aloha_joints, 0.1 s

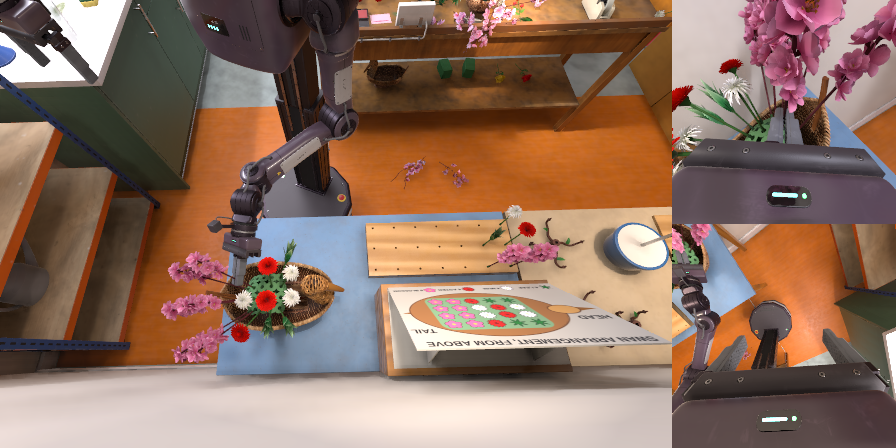R joints -17 146 48 112 -79 54 151, 401 -193 536, 0 0 -100, 0 -100 0, 110. L joints 3 7 -30 90 40 -30 -27, 608 173 153, 87 21 -43, -5 -85 -52, 2. Torso joints 921. Base. Camera 659 493 960, -34 -16 -92, -39 92 -2
[0.046, 0.129, -0.521, 1.568, 0.695, -0.517, -0.477, 0.02, -0.302, 2.551, 0.843, 1.959, -1.377, 0.938, 2.640, 1.00, 0.921, 0.000, 0.000, 0.000]

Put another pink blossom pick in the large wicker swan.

[0.046, 0.130, -0.522, 1.567, 0.695, -0.512, -0.478, 0.14, -0.302, 2.551, 0.843, 1.959, -1.377, 0.937, 2.640, 1.00, 0.921, 0.000, 0.000, 0.000]
